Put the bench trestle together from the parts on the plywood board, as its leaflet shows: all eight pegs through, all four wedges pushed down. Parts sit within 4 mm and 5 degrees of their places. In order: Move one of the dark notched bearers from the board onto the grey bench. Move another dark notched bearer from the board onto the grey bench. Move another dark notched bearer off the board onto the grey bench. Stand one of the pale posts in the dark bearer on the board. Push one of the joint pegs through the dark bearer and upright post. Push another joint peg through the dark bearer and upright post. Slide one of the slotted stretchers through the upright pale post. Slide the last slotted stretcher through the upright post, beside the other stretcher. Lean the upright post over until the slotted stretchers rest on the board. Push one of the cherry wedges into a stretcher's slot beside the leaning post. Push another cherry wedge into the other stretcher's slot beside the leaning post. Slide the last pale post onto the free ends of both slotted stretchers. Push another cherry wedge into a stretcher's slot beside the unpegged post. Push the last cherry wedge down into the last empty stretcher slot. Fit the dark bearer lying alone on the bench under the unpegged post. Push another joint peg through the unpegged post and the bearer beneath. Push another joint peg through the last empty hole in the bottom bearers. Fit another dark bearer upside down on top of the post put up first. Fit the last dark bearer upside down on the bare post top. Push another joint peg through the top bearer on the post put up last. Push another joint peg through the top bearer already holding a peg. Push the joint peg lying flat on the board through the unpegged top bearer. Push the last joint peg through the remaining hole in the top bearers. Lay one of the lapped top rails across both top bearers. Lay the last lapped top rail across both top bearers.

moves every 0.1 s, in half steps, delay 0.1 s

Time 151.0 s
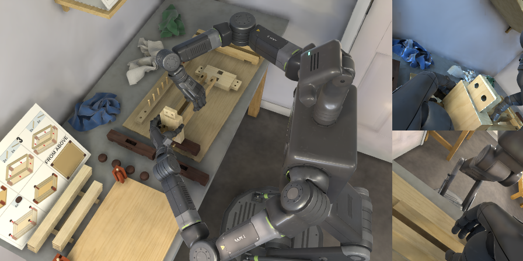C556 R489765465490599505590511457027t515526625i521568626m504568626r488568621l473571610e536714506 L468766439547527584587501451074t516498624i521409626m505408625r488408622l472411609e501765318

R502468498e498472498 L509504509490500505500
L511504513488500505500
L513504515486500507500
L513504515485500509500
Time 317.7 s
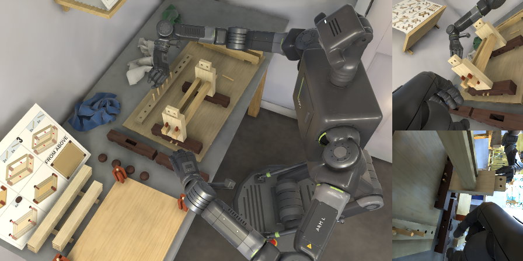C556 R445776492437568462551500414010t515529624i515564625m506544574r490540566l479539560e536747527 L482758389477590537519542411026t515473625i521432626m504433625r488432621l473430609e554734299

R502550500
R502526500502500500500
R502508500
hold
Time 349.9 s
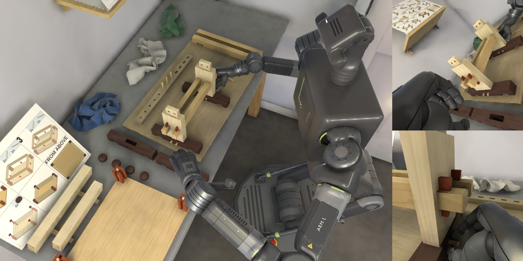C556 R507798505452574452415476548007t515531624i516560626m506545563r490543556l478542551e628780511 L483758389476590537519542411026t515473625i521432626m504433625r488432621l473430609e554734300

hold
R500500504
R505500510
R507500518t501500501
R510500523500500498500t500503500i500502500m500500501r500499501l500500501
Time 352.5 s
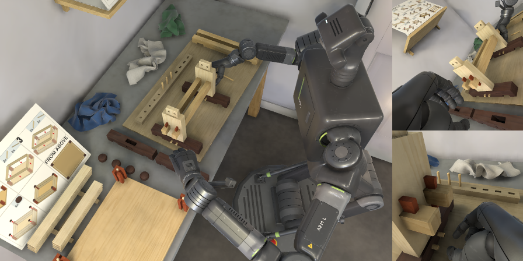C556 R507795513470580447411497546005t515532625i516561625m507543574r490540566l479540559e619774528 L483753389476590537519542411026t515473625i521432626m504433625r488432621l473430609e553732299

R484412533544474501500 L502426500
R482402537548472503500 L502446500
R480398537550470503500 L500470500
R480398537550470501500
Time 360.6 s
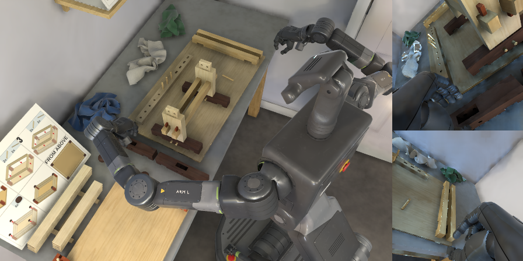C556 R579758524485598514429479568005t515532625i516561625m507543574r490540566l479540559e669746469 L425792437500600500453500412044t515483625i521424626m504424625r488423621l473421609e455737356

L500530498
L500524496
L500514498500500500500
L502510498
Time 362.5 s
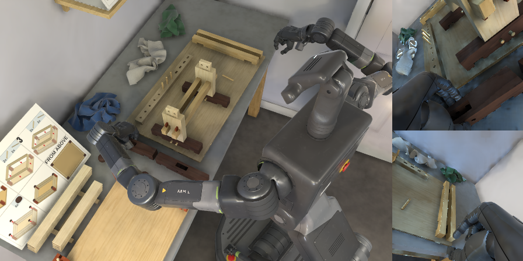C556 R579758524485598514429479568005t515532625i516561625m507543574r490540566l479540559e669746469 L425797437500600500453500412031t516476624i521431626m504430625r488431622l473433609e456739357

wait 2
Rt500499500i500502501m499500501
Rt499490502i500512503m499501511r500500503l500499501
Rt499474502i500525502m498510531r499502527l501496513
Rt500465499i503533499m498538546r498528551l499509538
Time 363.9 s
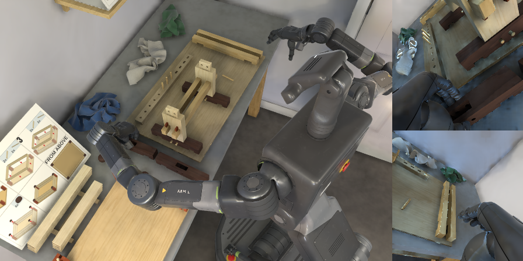C556 R579758523484598513429479567094t515492624i521600626m504602625r488602622l473592608e669746469 L425797437500600500453500412031t516476624i521431626m503431625r487431622l473435609e456739357

R461482459492478525500t500511500i500493499m500488500r500488500l500493500 L500456498
R446478446486470533500t500511500i500492499m500488500r500487500l499495499 L502440500502500498500
R436474436483464539500t500512500i500489500m500488500r500488500 L506426498504498496500
R429474431481460543500t500504500i500488500m500490500r500495500 L514410499508498493500
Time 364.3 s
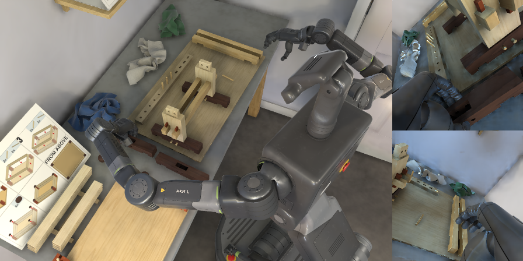C556 R570754514466594502423470557062t515509625i521588625m504586625r488585621l473580610e667751467 L425789437500600501453501412031t515476624i521431625m503431625r487431622l473435609e454734354

R427474431481460545500t500503500i500495500m500495500r500495500 L524398498511498491500
R427476431481460547500t500503500i500496500m500497500 L532388500515496487500e489470461
R425476431481460547500i500499500m500499500 L538380499519496485500e489470459
R425474431481460547500t500501500i500498500m500499500 L542378497521496483500e491472460
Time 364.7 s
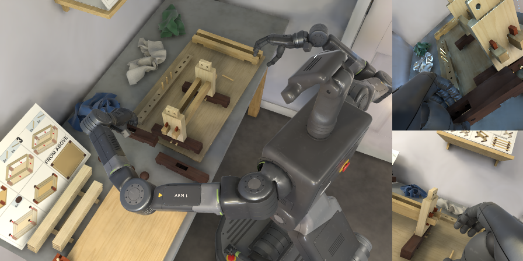C556 R555749500442579479422453541049t515515625i521579625m504578625r488578621l472580609e661759467 L430769438507599509456511411031t515476624i521431625m503431625r487431622l473435609e452729347

R423474431483460545500t500502500m500499500 L544374499521496483500
R423476431483460545500t500501500 L546378499523496480500
R423478431481460545500 L550390499525494478500
R421478431481460545500 L558410498528494476500
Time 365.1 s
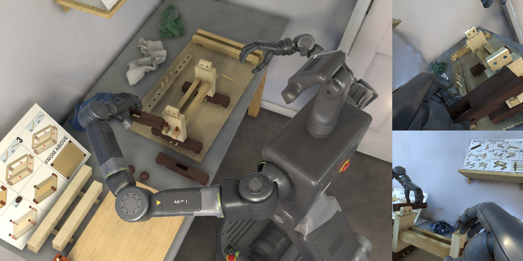C556 R539744486431555453430434527046t515517625i520577625m504577625r488578621l472580609e644773467 L439745438518595524461529413031t515476624i521431625m503431625r487431622l473435609e452726340

R421476429481460545500 L568432499534494474500e506518447
R421476429481460543500 L580460501538492469500
R421478429481460543500 L588484500542490465500
R423478433483462543500 L596498501546492463500
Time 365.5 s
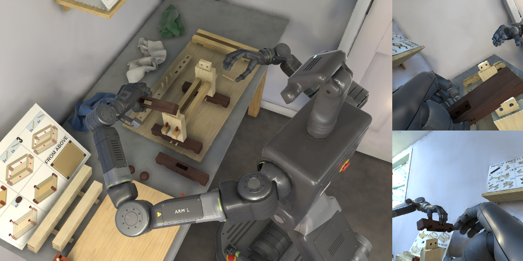C556 R524738471435526428446418519046t515517625i520577625m504577625r488578621l472580609e618784462 L454733440532583546473555421031t514476624i521431625m503431625r487431622l473435609e454732329

R430480439485466539500 L598504501548492463500
R445484452488474531500e406506476 L600506503548490463500
R462488465491482521500e443496494 L603506505545490461500e561620482
R479492481495488512500e474494506 L605506507546492463500e589650506
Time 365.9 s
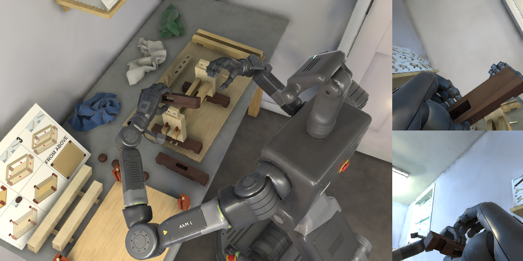C556 R511734459449504414463409518046t515517625i520577625m504577625r488578621l472580609e598787457 L473733441546554571495581442031t514476624i521431625m503431625r487431622l473435609e463750321

R493496492e490496507 L603506507546492463500e618666528
L599508507544490465500e641658537
R504498500 L587508506540490467500e649632542
L573504505532494474500
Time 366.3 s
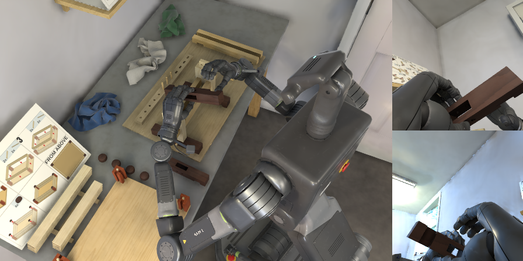C556 R509733458452501412466408518046t515517625i520577625m504577625r488578621l472580609e597786458 L492733443549518585519593469031t514476624i521431625m503431625r487431622l473435609e488780327

L550502505523496482500
L530500502513498489500
hold
hold
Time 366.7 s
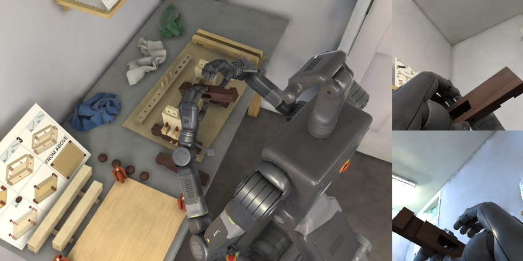C556 R509733458452501412466408518046t515517625i520577625m504577625r488578621l472580609e597786458 L501733444548500588531594483031t514476624i521431625m503431625r487431622l473435609e503789332

hold
hold
L502498500
hold
R502498500 L502498500
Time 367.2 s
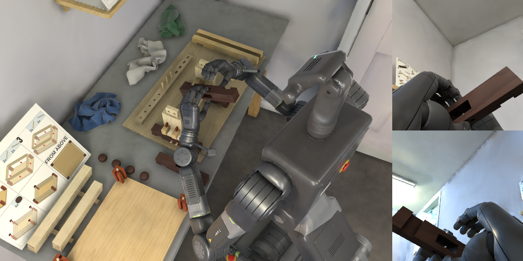C556 R509733458452501412466408518046t515517625i520577625m504577625r488578621l472580609e597786458 L501733444548500588531594483031t514476624i521431625m503431625r487431622l473435609e503789332

R502498502 L502498500
hold
L502498500i500513497m501505499r501505498
hold
hold
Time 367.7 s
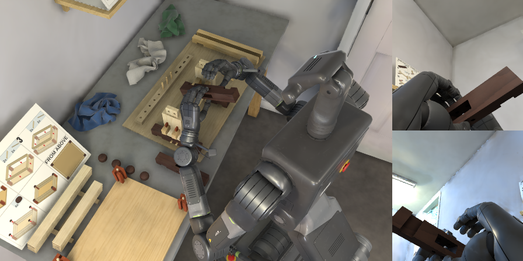C556 R509733458452501412466408518046t515517625i520577625m504577625r488578621l472580609e597786458 L502733444548500588531594483031t514476624i521431626m504430625r488431621l473435609e503789332

R500498496 Lr500504499
R498498494
R491500489500500502500
R487500485
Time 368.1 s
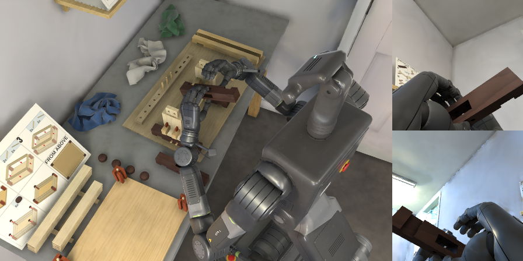C556 R509733457452501412466408518046t515517625i520577625m504577625r488578621l472580609e597786457 L502733444548500588531594483031t514476624i522431626m504430625r488431621l473435609e503789332

R485500481500500502500
R485498479500502502500
R485498479
R487500481500500502500
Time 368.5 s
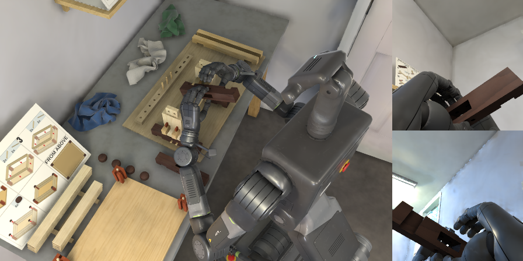C556 R506733454451500413468407518046t515517625i520577625m504577625r488578621l472580609e594787455 L502733444548500588531594483031t514476624i522431626m504430625r488431621l473435609e503789332

R489500487500500502500 Lt502476493
R493498492
R498498496
hold
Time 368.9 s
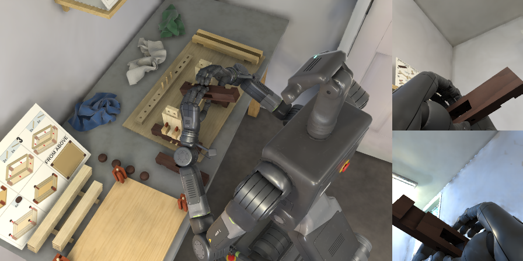C556 R504733451451500413468407518046t515517625i520577625m504577625r488578621l472580609e593787454 L501733444548500588531594483031t515476624i522431626m504430625r488431621l473435609e503789332

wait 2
Rt500505500i501495500m500495500r500495500l500496500
hold
Rt500505500i500495500m500495500r500495500l500496500
R500498500t500504500i500495500m500495500r500495500l500496500
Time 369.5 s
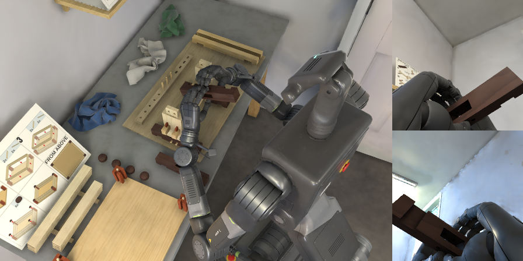C556 R504733451451500413468407518037t515521625i521573625m504573625r488574621l472576609e593787454 L502733444548500588531594483031t515476624i522431626m504430625r488431621l473435609e503789332

Rt500504500i500495500m500495500r500495500l501495500
Rt500499500i500497500m499500500r500495500l501495500
Rt500510498i500496499m500498499r500499500l500495500
Rt501520494i499492497m500496498r500498499
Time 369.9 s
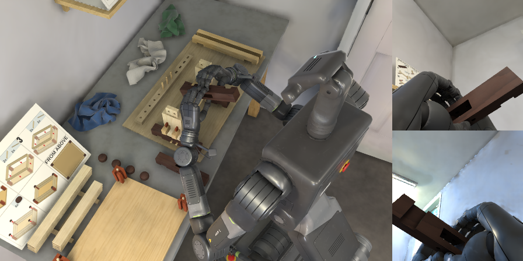C556 R504733451451500413468407518034t515521625i521570626m504570626r488569622l473570609e593787454 L501733444548500588531594483031t515476624i522431626m504431625r488431621l473435609e503789332

Rt502528492i499488497m500493498r500497499
Rt502525492i499487497
Rt502525493i500486497m500492498l500498500
hold
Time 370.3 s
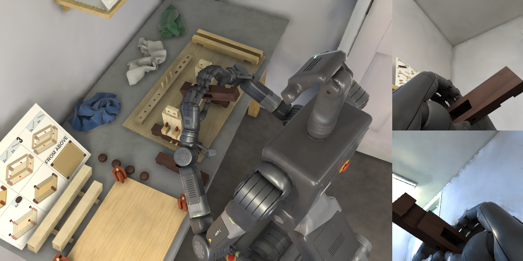C556 R504733451451500413469407518030t515524624i521569625m504570625r487570622l472567610e593787454 L501733444548500588531594483031t515476624i522431626m504431625r488431621l473435609e503789332

hold
Rt502525492m501493498
hold
Lt500482496i499510498m500504499r500503499
Lt500494499i500503500m500501500r500501500
Lt500501500i500499500m500499500r500499500l500499500
Lt500501500r500498500l500498500
Lt500501500i500498500m500498500r500498500l500497500
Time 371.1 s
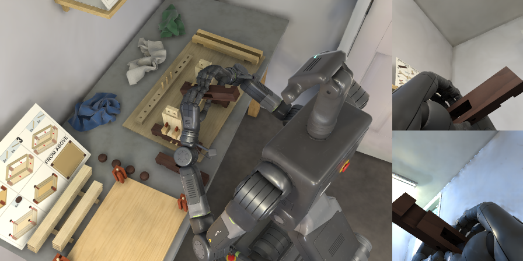C556 R504733451451500413468407518030t516524624i521569626m504570625r487570622l472566610e593787454 L501733444548500588531594483034t515478625i521429626m504430626r488430621l473434609e503789332

Lt500502500i500498500m500497500r500497500l500497500
Lt500505500i500494500m500495500r500495500l500493500
Lt500504500i500496500m500497500l500490500
Lt500501500
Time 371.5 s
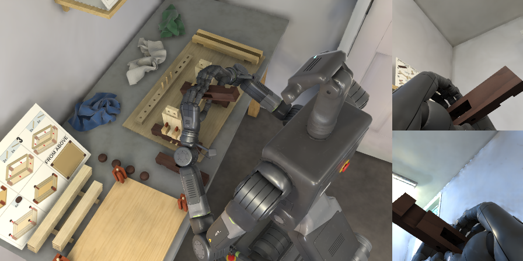C556 R504734451451500413468407518030t516524624i521569626m504570625r487569622l472566610e593787454 L502733444548500588531594483043t515483625i521424626m504425626r488425621l473426610e503789332

hold
Ll499499500
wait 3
Rt500525492i499486496 L498500494
Re505498510 L493500484
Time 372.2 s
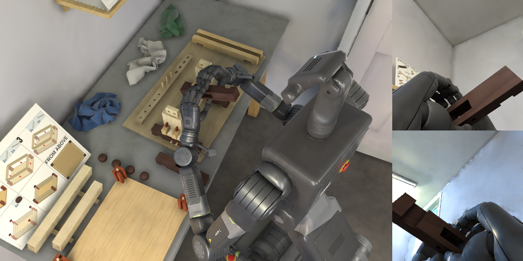C556 R504733451451500413468407518030t516524624i521569626m504570625r487569622l472566610e593787454 L501733444548500588531594483043t515482625i521424626m504425626r488424621l472422609e503789331

R500498500502500500500 L486498473
R498494500508498499500 L479496457498500504500
R494488498516498497500 L474494446497502508500e493486452
R484482495526494492500e490466557 L470490436489502515500e467468434
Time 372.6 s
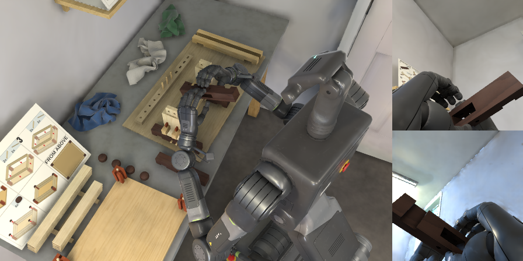C556 R503733451452503412468406515030t515524624i521569625m504570625r487570622l472566610e593785458 L498733437548501588529594483043t515482625i521424626m504425626r488424621l472422609e502787325

R473480492537492487500e481452573 L469486432480504523500
R463480492547490485500 L471480428470504534500
R455480489553490482500 L471476426465506542500
R451484487557490482500 L473474426463506547500
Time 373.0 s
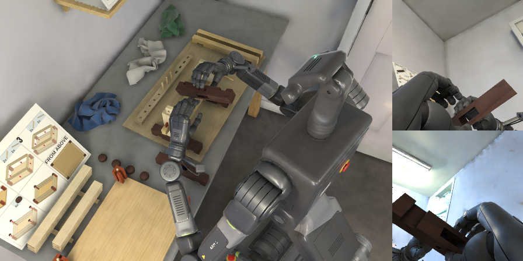C556 R498731450458530414460409488030t515524624i521569625m504570625r487570622l472566610e586774472 L492731424548523585512594468042t515482625i521424626m504425626r488424621l472422609e487771306

R449488487557490482500 L475474428461506547500
R451488487557490482500 L479474427461506547500
R451488485557490482500 L479472429459506547500e469354432
R451488483557490482500 L481474429461508547500e484376449
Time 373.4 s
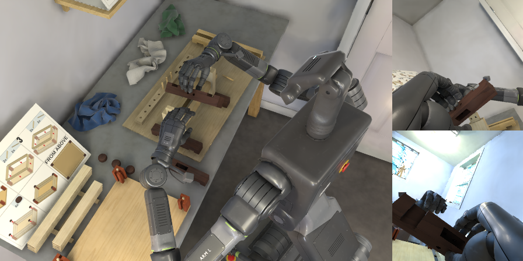C556 R488730447470565430452426452030t515524624i521569625m504570625r487570622l472566610e574755483 L486728408538558572482581444042t515482625i521424626m504425626r488424621l472422609e477743290

R451490483557488482500e431386519 L481476431461508547500e492408466
R449490481557488482500e428384507 L482478435463506543500
R451492483557490482500e429388491 L482480443469504538500
R453494481555490482500e428396471 L487486459476504528500
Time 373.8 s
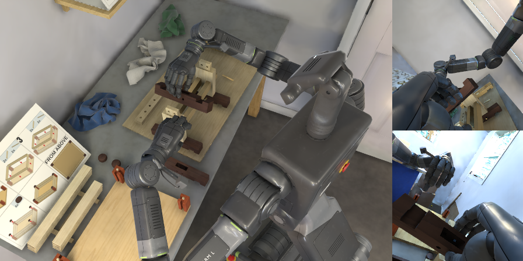C556 R478730445485590459450457425030t515524624i521569625m504570625r487570622l472566610e559733484 L482724395519583552458555428042t515482625i521424626m504425626r488424621l472422609e475729285

R459496483553490484500e431402461 L492490472483502519500
R467504486547492487500 L499494486
R477512492537494489500
R488522495524496494500
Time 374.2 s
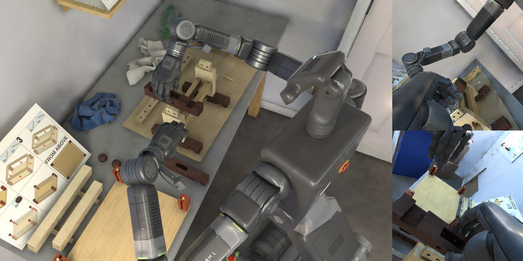C556 R470732443497600491452491413030t515524624i521569625m504570625r487570622l472566610e549718477 L479723389509589544452543423042t515482625i521424626m504425626r488424621l472422609e475726285

R496526496514496497500
R502522498
R502514500
R502506500
